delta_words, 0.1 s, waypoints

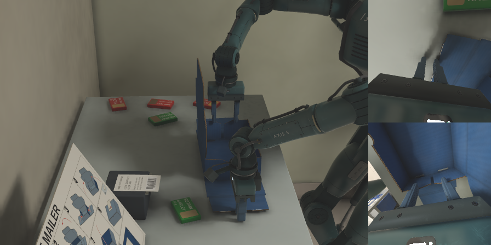R 120 767 1532, 0 100 2, -100 0 -1, 57. L 134 832 1121, -1 100 2, -5 -2 100, 19. Base. Camera 850, -1 45 89, 100 1 0

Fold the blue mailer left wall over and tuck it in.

R right 2 down 9 away 1 tipaway 0 open 1 L left 1 up 14 away 7 tipaway 8 open 1 B501500500
